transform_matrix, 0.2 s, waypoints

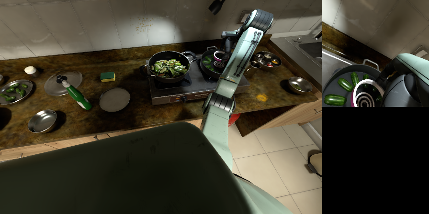R 548 607 1074, 2 3 -100, 37 93 4, 53, tips 20 6 148, 20 103 150, 8 53 80, -13 50 71. Base. Head 76 58. Camera 47 67 1526, 13 51 -85, 97 -24 0
matrix: -0.930 0.366 0.017 0.548 0.366 0.930 0.034 0.607 -0.004 0.038 -0.999 1.074; gripper: 0.053; thumb: 0.020 0.006 0.148; index: 0.020 0.103 0.150; middle: 0.008 0.053 0.080; ring: -0.013 0.050 0.071
base: 0.000 0.000 0.000
head: 1.328 1.012

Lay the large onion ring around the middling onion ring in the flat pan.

matrix: -0.940 0.342 0.002 0.572 0.342 0.940 0.011 0.621 0.002 0.011 -1.000 1.064; gripper: 0.038; thumb: 0.019 0.010 0.149; index: 0.020 0.100 0.151; middle: 0.008 0.053 0.081
base: 0.000 0.000 0.001
